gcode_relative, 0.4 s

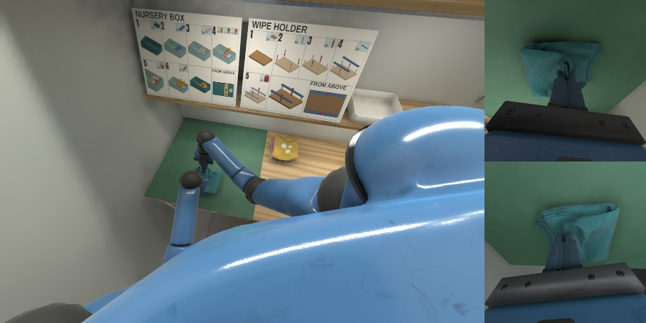R 541 -6 83, -4 24 -97, -57 -80 -18, 5. L 457 40 84, 32 -5 -95, 63 75 17, 5. Base. Camera 90 -27 856, 45 -20 -87, -41 -91 0

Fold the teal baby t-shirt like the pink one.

T1 G91 G1 X16.6 Y23.2 Z-34.3 A0.9 B-0.6 C0.0 S6.3
T2 G91 G1 X14.9 Y21.0 Z-34.4 A1.1 B-1.1 C-0.1 S0.0
